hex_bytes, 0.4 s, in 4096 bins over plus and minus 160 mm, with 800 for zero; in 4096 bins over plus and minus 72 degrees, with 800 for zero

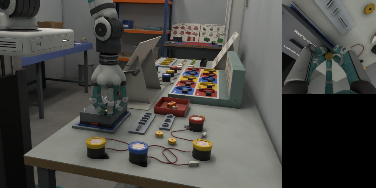R -93 297 840, 0 100 0, -39 0 -92, 27, tips 0 -22 145, 20 -6 146, 12 18 146, -12 17 145, -19 -6 145. Base. Camera 1168, 1 28 96, 100 -4 0

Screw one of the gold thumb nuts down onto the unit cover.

7FE7FC8088028022E1CFD8007F480D81E7F380F8058098107EC81E80E7D47F480F800800800
